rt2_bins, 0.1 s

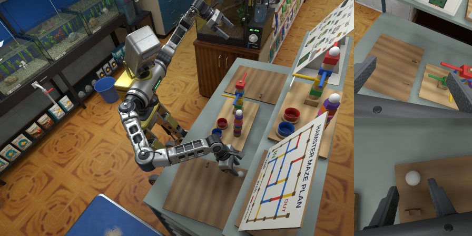R 605 -289 73, 46 4 -89, 8 -100 0, 46. L 434 319 408, 77 0 -64, 1 -100 0, 110. Base. Camera 647 -769 1010, -34 57 -75, 92 35 -16

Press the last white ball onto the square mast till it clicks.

0 128 128 128 128 128 128 148 128 128 128 128 128 128 0 128 128 128
